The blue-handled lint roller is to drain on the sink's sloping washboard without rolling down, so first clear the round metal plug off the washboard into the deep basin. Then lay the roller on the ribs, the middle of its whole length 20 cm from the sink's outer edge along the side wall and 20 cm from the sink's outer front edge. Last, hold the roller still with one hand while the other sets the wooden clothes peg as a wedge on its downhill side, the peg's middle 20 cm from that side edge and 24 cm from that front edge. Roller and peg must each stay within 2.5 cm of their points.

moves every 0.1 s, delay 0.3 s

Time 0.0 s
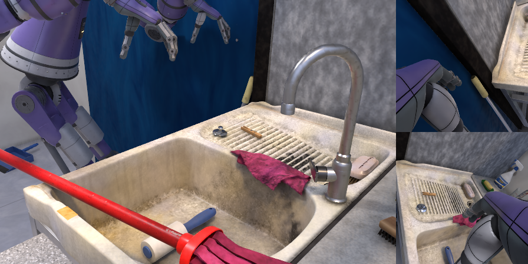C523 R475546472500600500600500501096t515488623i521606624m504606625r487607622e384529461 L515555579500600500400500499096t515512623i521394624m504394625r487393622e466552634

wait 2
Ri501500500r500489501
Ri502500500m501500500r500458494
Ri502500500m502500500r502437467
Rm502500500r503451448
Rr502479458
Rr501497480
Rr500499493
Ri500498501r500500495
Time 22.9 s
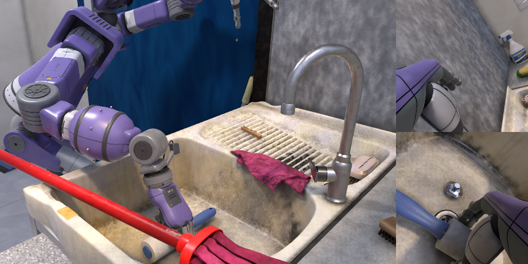C523 R491640422481596518569526433072t515503625i524590626m506590626r490540566e413574455 L547528527546588490414547520096t515512623i521394624m504394625r487393622e489528605

hold
hold
R500500499
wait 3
Rt500504500i500497500m500495500
hold
Rm500495500
Rt500503500i500497500m500495500
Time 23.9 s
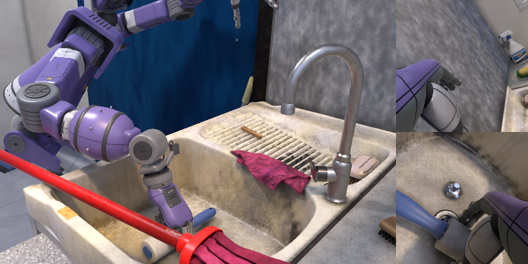C523 R490640422481596518569526433072t515503625i524590626m506590626r490540566e413574455 L547528527546588490414547520096t515512623i521394624m504394625r487393622e489528605

Rt500503500m500495500
Rt500503500i500497500m500495500
Rt500503500i500497500m500494500
Rt500504500i500497500m500494500
Ri500496500m500494500
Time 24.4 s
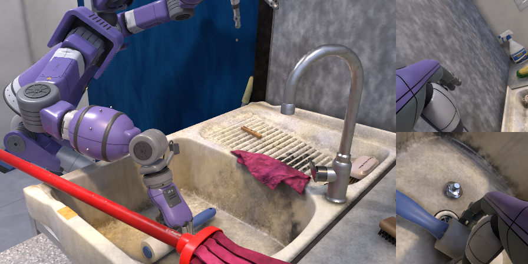C523 R491640422481596518569526433060t515509625i524585626m506582626r490540566e413574455 L547528527546588490414547520096t515512623i521394624m504394625r487393622e489528605

Rt500504500i500496500m500494500
Rt500499500i500495500m500499500
Ri500495499m500500499
Ri500494500
Ri500495500
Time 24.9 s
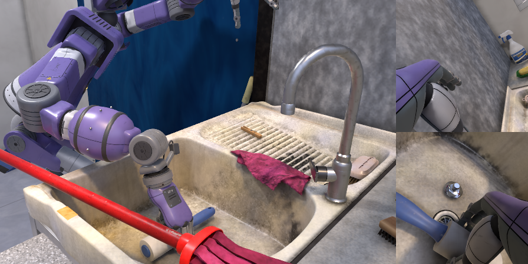C523 R491640422481596518569526433051t515512625i524580626m506575626r490540566e413574455 L547528527546588490414547520096t515512623i521394624m504394625r487393622e489528605

Ri500499500
Rt501508499i500498499m500497499
Rt501515499i499495499m500494499r500500497
Rt501519498i499492499m500492498
Rt501517498m500492498r500500497
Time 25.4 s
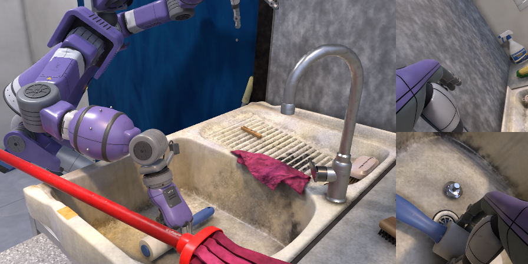C523 R491640422481596518569526433050t515510625i524575626m506575625r490540566e413574455 L547528527546588490414547520096t515512623i521394624m504394625r487393622e489528605

Rt501518497i499489498m500489497r500500497
hold
Rr500500497
hold
R499490500m499491498r500501497
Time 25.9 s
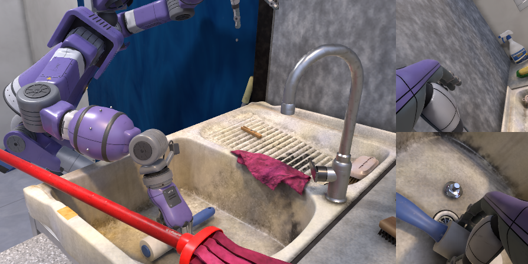C523 R491640422481596518569526433046t515513624i524574625m507574625r490540561e413574455 L547528527546588490414547520096t515512623i521394624m504394625r487393622e489528605

R498474499
R498459499
R499450498r500501499
R499445498
R498446498
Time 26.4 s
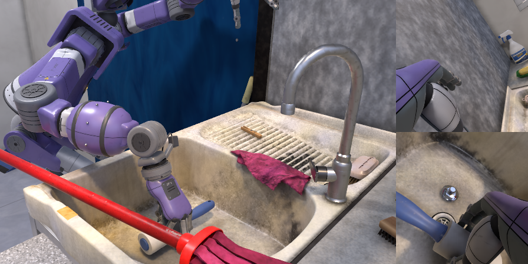C523 R490633422481597518570526433046t515513624i523574625m506574625r490541557e412574455 L547528527546588490414547520096t515512623i521394624m504394625r487393622e489528605

R498445498r500501499
R499444499
R504448505
R512454514500500500500
R522465525499500499500
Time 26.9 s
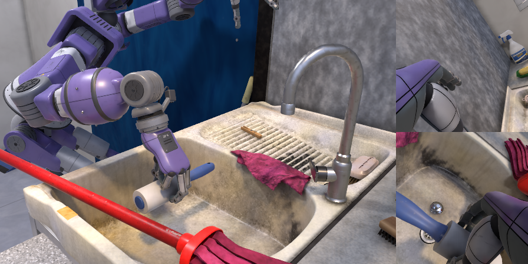C523 R489604421482597518570526433046t515513624i523574625m506574625r490543556e412571454 L547528527546588490414547520096t515512623i521394624m504394625r487393622e489528605

R530482535498500499500
R534493540498500499500
R536498542499500498500
R536499542499500498500
R535500541499500498500
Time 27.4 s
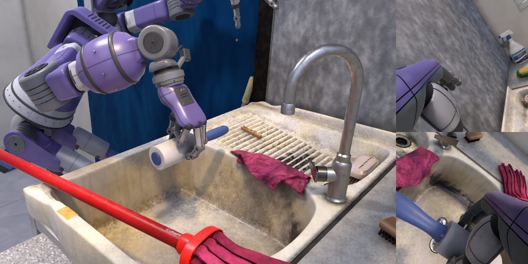C523 R499587433483597516570524432046t515513624i523574625m506574625r490543556e420561452 L547528527546588490414547520096t515512623i521394624m504394625r487393622e489528605

R536500541499500498500
R536500541499500498500e531474507
R536500541499500498500t500519497
R536500542499500497500
R536499542498500497500
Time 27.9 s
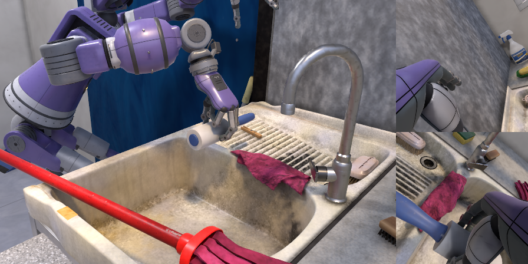C523 R518586455485598513570520432046t515513624i523574625m506574625r490543556e432546453 L547528527546588490414547520096t515512623i521394624m504394625r487393622e489528605

R536501542498500498500
R534507538499500498500
R531517533
R525525525
R518528516499500499500
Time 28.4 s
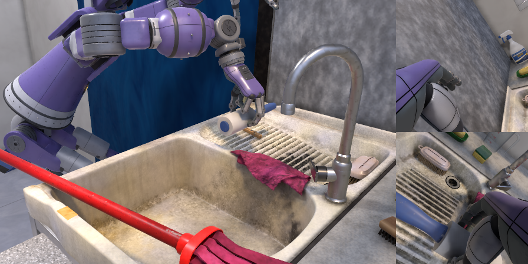C523 R537587477488599510571516431046t514513624i523574625m506574625r490543556e452534462 L547528527546588490414547520096t515512623i521394624m504394625r487393622e489528605

R511522508
R504511503
hold
hold
hold
